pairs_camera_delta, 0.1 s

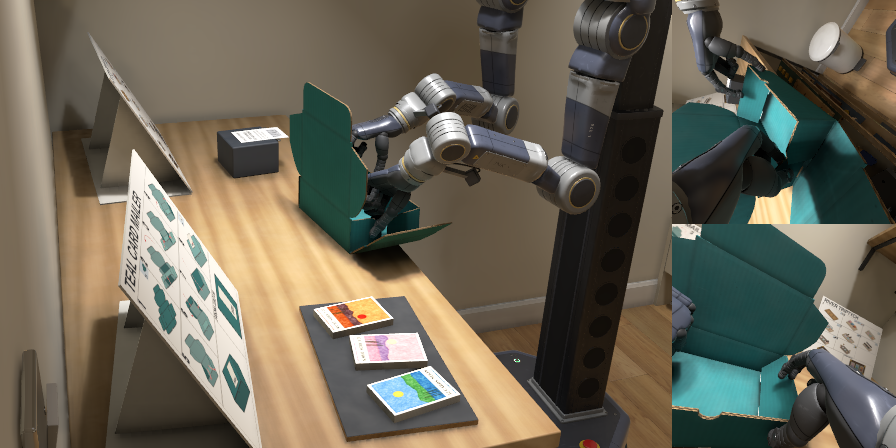R 39 -105 1711, -33 94 14, -92 -28 -27, 69, tips 6 -1 123, 25 79 125, 7 87 121, -10 40 65, -21 39 58. L 69 11 1542, -44 89 9, 38 27 -88, 0, tips 16 -43 124, 16 -55 125, 6 -45 63, -10 -43 56, -22 -41 51. Base. Camera 1544, 3 -90 -43

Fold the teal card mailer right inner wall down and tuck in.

R: position x=+5 y=+28 z=+11 rotation rx=-1.0 ry=+1.2 rz=-4.4 grip=-15 thumb thumb_x=+2 thumb_y=+1 thumb_z=+0 index index_x=+0 index_y=+0 index_z=+0 middle middle_x=+0 middle_y=-8 middle_z=+4 ring ring_x=+0 ring_y=+0 ring_z=+0 little little_x=+0 little_y=+0 little_z=+0 | L: position x=-1 y=+5 z=+2 rotation rx=+0.2 ry=+0.5 rz=-0.7 thumb thumb_x=+2 thumb_y=-29 thumb_z=-15 index index_x=+6 index_y=+31 index_z=-17 middle middle_x=+0 middle_y=+0 middle_z=+0 ring ring_x=+0 ring_y=+0 ring_z=+0 little little_x=+1 little_y=+1 little_z=+1 | base forward=+0 left=+0 turn_left=+0.0
